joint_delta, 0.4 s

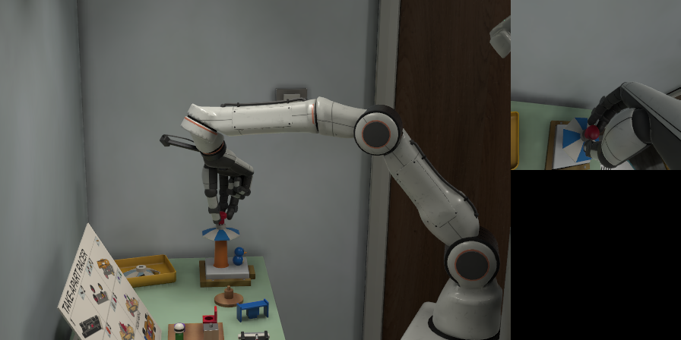R joints -11 32 64 -70 112 66, 700 1 935, -2 4 -100, -1 -100 -4, 28, tips 20 41 177, 33 91 178, 8 88 178, -14 61 79, -31 59 72. Torso joints 345. Camera -198 1708 1581, 41 -87 -26, -90 -43 1

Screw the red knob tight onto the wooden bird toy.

R569394633756180216508t500496500i500503500m500508500r500494509l501497510
